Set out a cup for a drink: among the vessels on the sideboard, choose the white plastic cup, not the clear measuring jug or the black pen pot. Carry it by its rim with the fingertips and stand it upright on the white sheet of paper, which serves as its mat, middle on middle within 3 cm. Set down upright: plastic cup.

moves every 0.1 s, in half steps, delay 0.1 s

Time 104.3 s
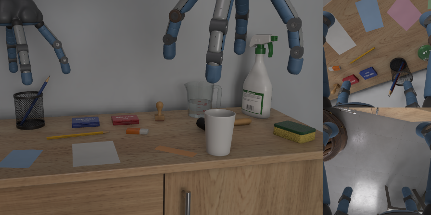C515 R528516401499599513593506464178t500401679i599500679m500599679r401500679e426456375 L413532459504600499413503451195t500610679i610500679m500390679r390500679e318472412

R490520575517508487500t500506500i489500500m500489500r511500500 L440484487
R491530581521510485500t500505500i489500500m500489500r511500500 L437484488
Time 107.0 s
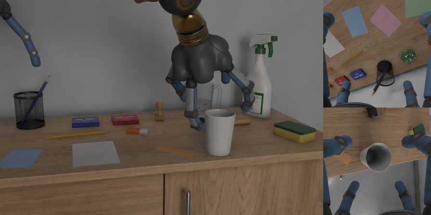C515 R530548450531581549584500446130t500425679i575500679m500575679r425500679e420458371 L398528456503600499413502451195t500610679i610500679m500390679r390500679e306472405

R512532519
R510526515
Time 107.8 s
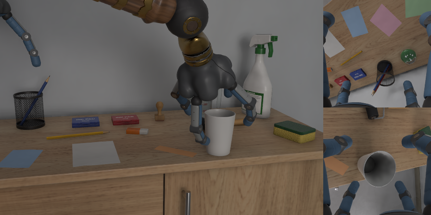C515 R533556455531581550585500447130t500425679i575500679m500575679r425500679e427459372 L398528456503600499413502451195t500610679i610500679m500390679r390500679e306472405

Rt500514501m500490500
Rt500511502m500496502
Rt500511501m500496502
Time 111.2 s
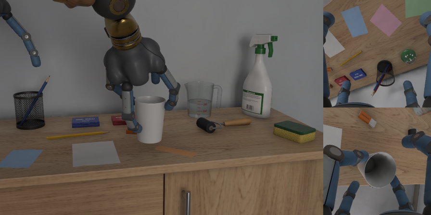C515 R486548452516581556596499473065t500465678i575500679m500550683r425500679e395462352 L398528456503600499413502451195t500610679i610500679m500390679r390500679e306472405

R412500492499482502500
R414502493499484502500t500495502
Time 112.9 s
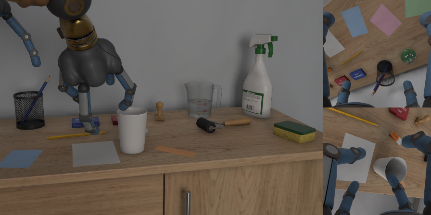C515 R465549451509582557599500485073t500455679i575500679m500548681r425500679e385461344 L398528456503600499413502451195t500610679i610500679m500390679r390500679e306472405

Rt500491501m500503499
Rt500492501m500504500
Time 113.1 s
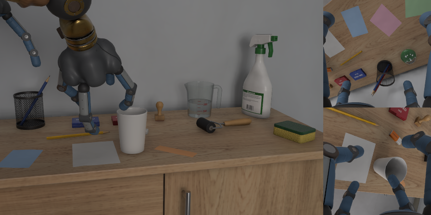C515 R465549451509581557599500485081t500448680i575500679m500549681r425500679e385461344 L398528456503600499413502451195t500610679i610500679m500390679r390500679e306472405

Rt500492500m500504500
Rt500493500m500505500
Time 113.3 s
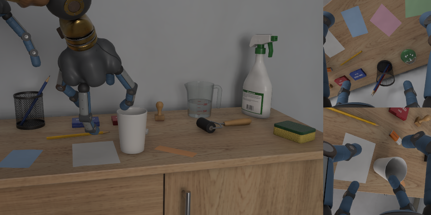C515 R465549451509582557599500485088t500443681i575500679m500551680r425500679e385461344 L398528456503600499413502451195t500610679i610500679m500390679r390500679e306472405

Rt500493500m500505500
Rt500492500m500505500
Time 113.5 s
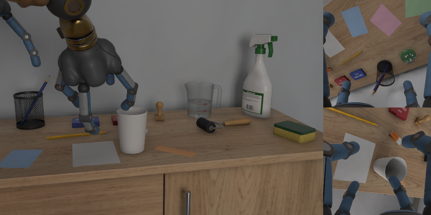C515 R465549451509582557599500485096t500439680i575500679m500554680r425500679e385461344 L398528456503600499413502451195t500610679i610500679m500390679r390500679e306472405

Rt500493499m500505500
R502498497t500490499m500507500
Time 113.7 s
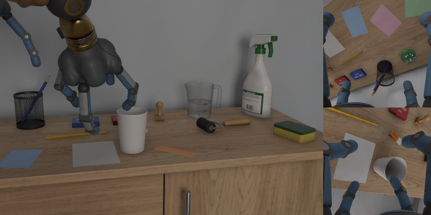C515 R465549451509582557599500485103t500434680i575500679m500557680r425500679e385461344 L398528456503600499413502451195t500610679i610500679m500390679r390500679e306472405

R513500498m500507500
R528502500t500495499m500507499
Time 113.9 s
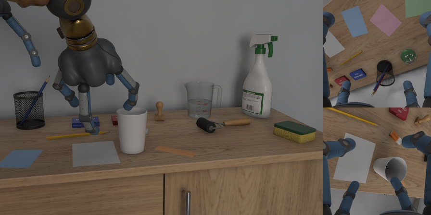C515 R466549451509581557599500485113t500428680i575500679m500561680r425500679e386461344 L398528456503600499413502451195t500610679i610500679m500390679r390500679e306472405

R541504501m500507499
R547508503m500507499
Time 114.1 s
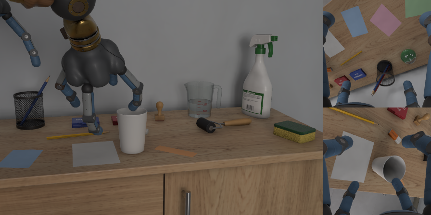C515 R469549451509582557599500485119t500426679i575500679m500565680r425500679e389462346 L398528456503600499413502451195t500610679i610500679m500390679r390500679e306472405

R545514506m500508499
R538516511m500507499
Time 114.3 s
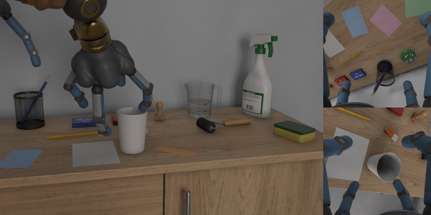C515 R475551452509582557599500485124t500425679i575500679m500569679r425500679e393464347 L398528456503600499413502451195t500610679i610500679m500390679r390500679e306472405

R528518512503500499500
R519518511m500502500
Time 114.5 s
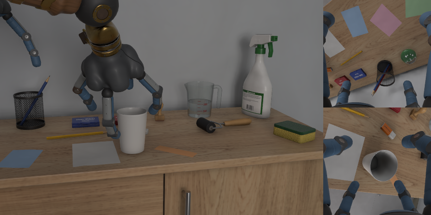C515 R479553454509582557599500485128t500425679i575500679m500574679r425500679e397465349 L398528456503600499413502451195t500610679i610500679m500390679r390500679e306472405

R510516511
R503512507
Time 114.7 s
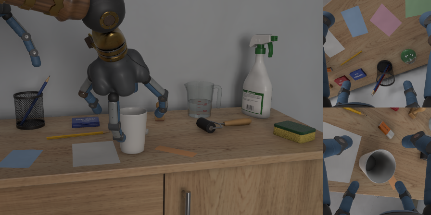C515 R480555455509581558599500485130t500425679i575500679m500575679r425500679e399465350 L398528456503600499413502451195t500610679i610500679m500390679r390500679e306472405

hold
hold
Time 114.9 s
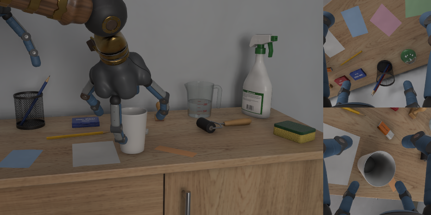C515 R480556456509581558599500485130t500425679i575500679m500575679r425500679e400465350 L398528456503600499413502451195t500610679i610500679m500390679r390500679e306472405

hold
hold
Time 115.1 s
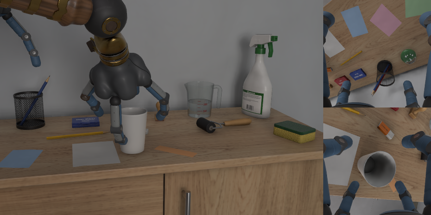C515 R480556456509581558599500485130t500425679i575500679m500575679r425500679e400465350 L398528456503600499413502451195t500610679i610500679m500390679r390500679e306472405

Rt500514500m500490500
Rt500512501m500496502
Rt500511501m500496502
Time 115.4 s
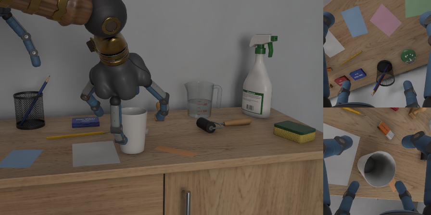C515 R480556456509581558599500485118t500433679i575500679m500571679r425500679e400465350 L398528456503600499413502451195t500610679i610500679m500390679r390500679e306472405

Rt500510501m500496502
R501498498t500511501m500496502
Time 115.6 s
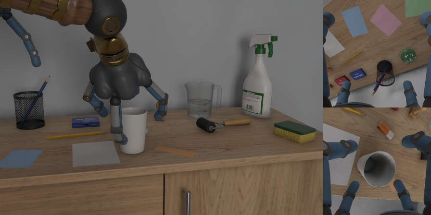C515 R480556456509581558599500485112t500438680i575500679m500570681r425500679e400465350 L398528456503600499413502451195t500610679i610500679m500390679r390500679e306472405

Rt500512500m500495502
Rt500512499m500494501
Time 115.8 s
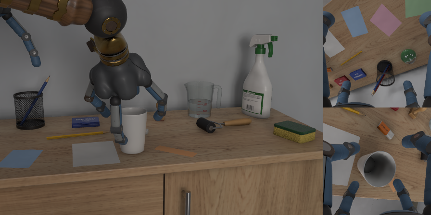C515 R481556456509581558599500485101t500446680i575500679m500567682r425500679e400465350 L398528456503600499413502451195t500610679i610500679m500390679r390500679e306472405

Rt500512499m500493501
Rm500492500
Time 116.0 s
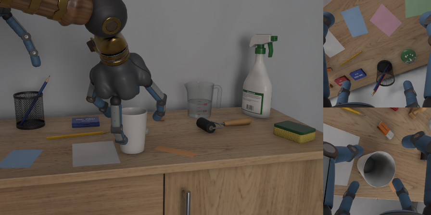C515 R481556456509581558599500485090t500454680i575500679m500563683r425500679e400465350 L398528456503600499413502451195t500610679i610500679m500390679r390500679e306472405

Rm500492500
Rm500492500
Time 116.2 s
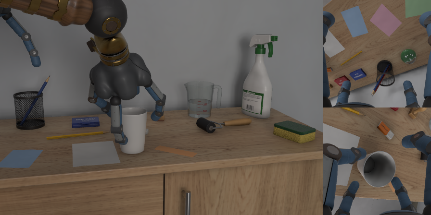C515 R481556456509581558599500485080t500459679i575500679m500559683r425500679e400465350 L398528456503600499413502451195t500610679i610500679m500390679r390500679e306472405

Rm500492500
Rm500495500
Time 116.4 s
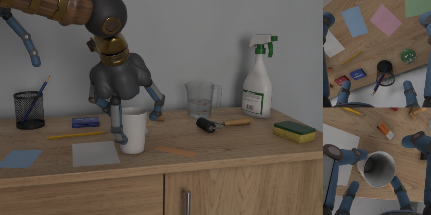C515 R481556456509581558599500485074t500460679i575500679m500554683r425500679e400465350 L398528456503600499413502451195t500610679i610500679m500390679r390500679e306472405

Rm500495500
Rm500494500
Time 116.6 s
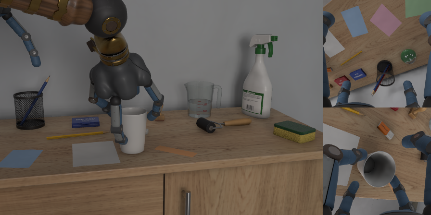C515 R481556456509581558599500485071t500460679i575500679m500551683r425500679e400465350 L398528456503600499413502451195t500610679i610500679m500390679r390500679e306472405

hold
Rt500501499m500493499
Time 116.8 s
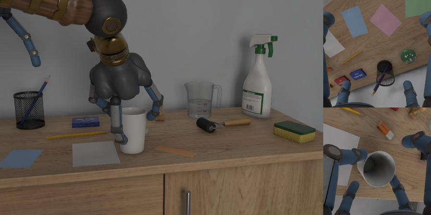C515 R481556456509581558599500485070t500459679i575500679m500549683r425500679e400465350 L398528456503600499413502451195t500610679i610500679m500390679r390500679e306472405

Rt500502498
Rt500503498
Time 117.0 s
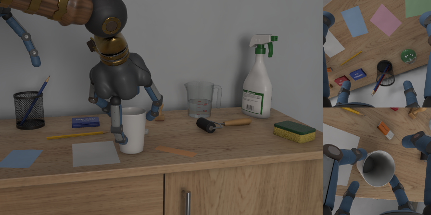C515 R481556456509581558599500485069t500459679i575500679m500547683r425500679e400465350 L398528456503600499413502451195t500610679i610500679m500390679r390500679e306472405

Rt500505498
Rt500506499
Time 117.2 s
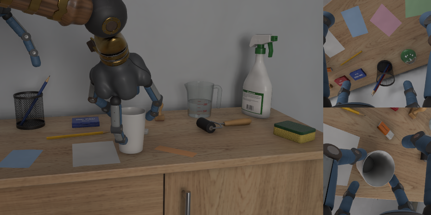C515 R481556456509581558599500485069t500459679i575500679m500547683r425500679e400465350 L398528456503600499413502451195t500610679i610500679m500390679r390500679e306472405

R500496496t500507499
R498486496
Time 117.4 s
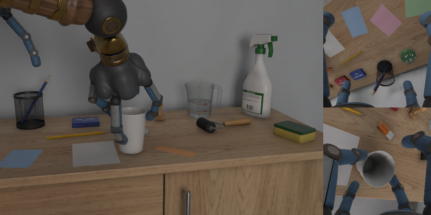C515 R481556456509581558599500485068t500461679i575500679m500548683r425500679e400465350 L398528456503600499413502451195t500610679i610500679m500390679r390500679e306472405

R491474495
R471474490
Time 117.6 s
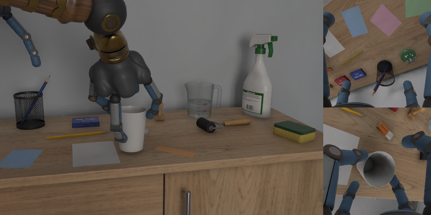C515 R480553456509581558599500485068t500462679i575500679m500549683r425500679e398465350 L398528456503600499413502451195t500610679i610500679m500390679r390500679e306472405

R451478485
R437486481500498500500
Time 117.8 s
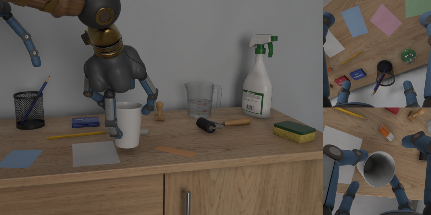C515 R475551454509581558599500485068t500462679i575500679m500549683r425500679e393463347 L398528456503600499413502451195t500610679i610500679m500390679r390500679e306472405

R436494478
R441498481499498502500
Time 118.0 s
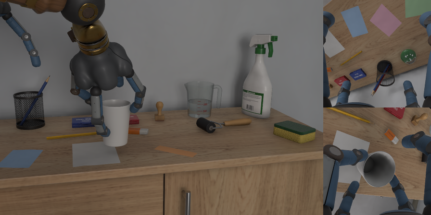C515 R467550452509581558599500486068t500462679i575500679m500549683r425500679e388462344 L398528456503600499413502451195t500610679i610500679m500390679r390500679e306472405

R454500484
R467500489
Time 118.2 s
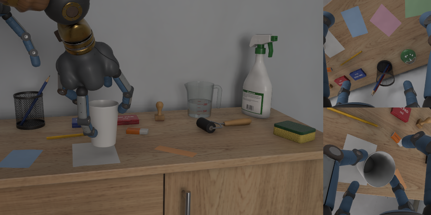C515 R462550451508581558599500486068t500462679i575500679m500549683r425500679e384461342 L398528456503600499413502451195t500610679i610500679m500390679r390500679e306472405

R479500492
R490500494
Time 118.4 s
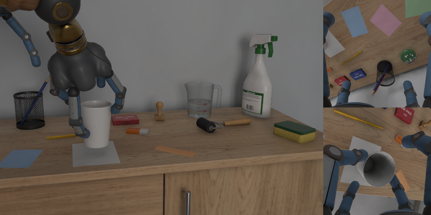C515 R459551450508581558599500486068t500462679i575500679m500549683r425500679e382460341 L398528456503600499413502451195t500610679i610500679m500390679r390500679e306472406

hold
hold
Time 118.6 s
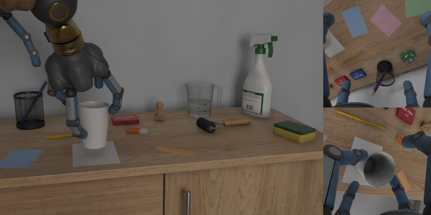C515 R459551450508581558599500486068t500462679i575500679m500549683r425500679e382460341 L398528456503600499413502451195t500610679i610500679m500390679r390500679e306472405

hold
R501508498
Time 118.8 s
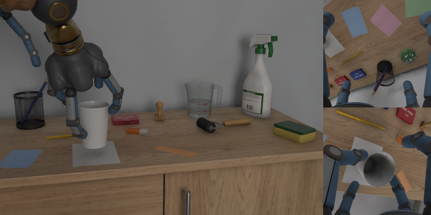C515 R459551450508581558599500486068t500462679i575500679m500549683r425500679e382460341 L398528456503600499413502451195t500610679i610500679m500390679r390500679e306472405

R501518498
R501518498
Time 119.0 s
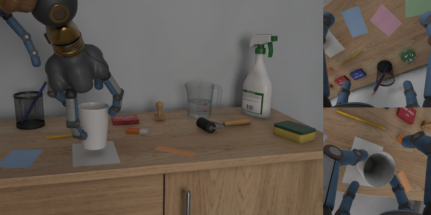C515 R459553450508581558599500486068t500462679i575500679m500549683r425500679e383460341 L398528456503600499413502451195t500610679i610500679m500390679r390500679e306472405

R501516498
R502512497
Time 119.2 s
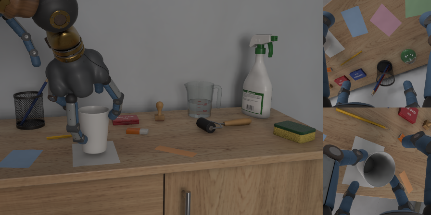C515 R459555450508581558599500486068t500462679i575500679m500549683r425500679e383461341 L398528456503600499413502451195t500610679i610500679m500390679r390500679e306472405

R500508496
hold
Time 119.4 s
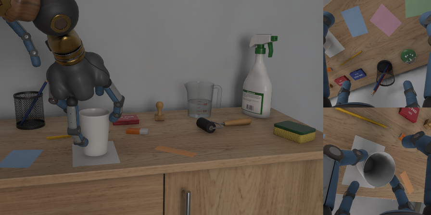C515 R459556450508581558599500486068t500462679i575500679m500549683r425500679e384461341 L398528456503600499413502451195t500610679i610500679m500390679r390500679e306472405

hold
hold
hold
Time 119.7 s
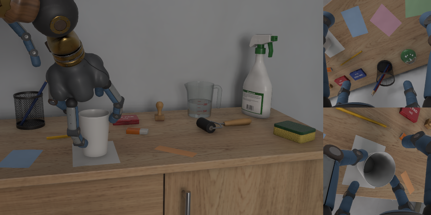C515 R459556450508581558599500486068t500462679i575500679m500549683r425500679e384461341 L398528456503600499413502451195t500610679i610500679m500390679r390500679e306472405

Rt500494500m500506501
Rt500489503m500508502
Rt500489503m500508501
